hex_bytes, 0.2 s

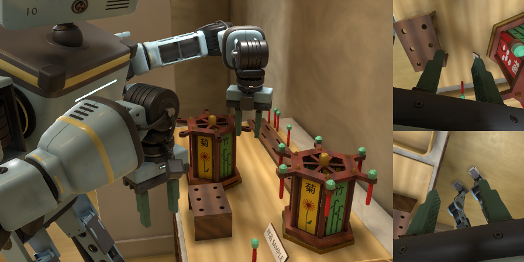R -81 418 582, 0 100 0, -76 -1 -65, 52. L 125 413 926, -2 100 1, 95 2 -31, 38. Base. Camera 683, -1 40 92, 100 3 0

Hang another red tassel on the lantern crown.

8008008008008008008745B98B9829800800800A83800800800
